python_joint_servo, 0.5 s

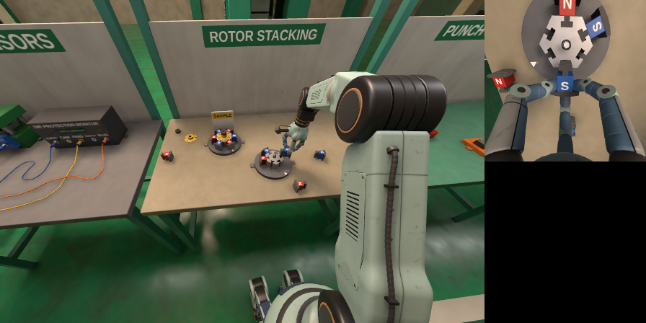R joints 15 31 81 8 59 14, 538 -123 99, 1 8 -100, 84 -54 -4, 17, tips 0 -20 146, 16 10 146, -10 6 145. Torso joints 245. Base. Camera 51 196 639, 64 -12 -76, -18 -98 0
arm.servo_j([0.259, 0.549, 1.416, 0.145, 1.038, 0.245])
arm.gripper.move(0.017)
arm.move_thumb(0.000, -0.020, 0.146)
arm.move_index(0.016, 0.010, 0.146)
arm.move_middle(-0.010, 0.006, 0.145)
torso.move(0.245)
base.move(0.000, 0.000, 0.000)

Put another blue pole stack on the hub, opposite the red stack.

arm.servo_j([0.264, 0.572, 1.412, 0.154, 1.029, 0.228])
arm.gripper.move(0.003)
arm.move_thumb(0.000, -0.003, 0.137)
arm.move_index(-0.005, -0.006, 0.131)
arm.move_middle(0.007, -0.003, 0.135)
